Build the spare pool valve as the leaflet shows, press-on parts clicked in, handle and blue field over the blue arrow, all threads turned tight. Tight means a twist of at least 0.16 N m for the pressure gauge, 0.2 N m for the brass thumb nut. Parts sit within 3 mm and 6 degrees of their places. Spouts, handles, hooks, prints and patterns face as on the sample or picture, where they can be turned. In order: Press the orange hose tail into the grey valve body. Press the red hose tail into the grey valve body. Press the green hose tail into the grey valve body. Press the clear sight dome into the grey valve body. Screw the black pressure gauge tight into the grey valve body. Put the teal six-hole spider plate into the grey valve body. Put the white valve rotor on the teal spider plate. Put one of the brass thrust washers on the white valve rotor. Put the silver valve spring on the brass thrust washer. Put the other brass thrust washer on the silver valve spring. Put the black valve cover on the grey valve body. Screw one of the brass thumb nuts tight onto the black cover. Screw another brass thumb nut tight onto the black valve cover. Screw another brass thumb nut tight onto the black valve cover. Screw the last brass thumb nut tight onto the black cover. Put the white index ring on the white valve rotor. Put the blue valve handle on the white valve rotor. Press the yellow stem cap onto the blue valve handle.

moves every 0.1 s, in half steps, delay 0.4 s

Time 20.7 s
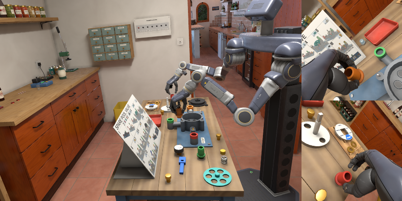C520 R531647689500600500403500476040t515519625i524574625m506574625r490540566l478539560e626613672 L531627547500600499597500475023t515473624i524434626m505434625r490457556l478458551e603623500

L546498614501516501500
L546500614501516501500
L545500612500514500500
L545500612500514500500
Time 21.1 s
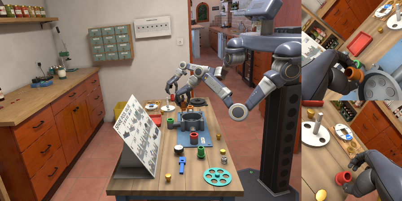C520 R531647689500600500403500476040t515519625i524574625m506574625r490540566l478539560e626613672 L541627572500600499593500464023t515473624i524434626m505434625r490457556l478458551e601621510

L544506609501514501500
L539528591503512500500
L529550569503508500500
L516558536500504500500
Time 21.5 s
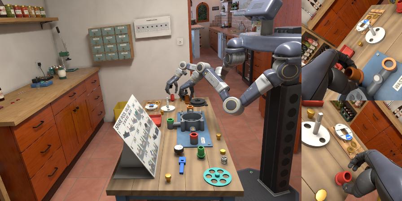C520 R531647689500600500403500476040t515519625i524574625m506574625r490540566l478539560e626613672 L550627598500600499588500453023t515473624i524434626m505434625r490457556l478458551e599617524

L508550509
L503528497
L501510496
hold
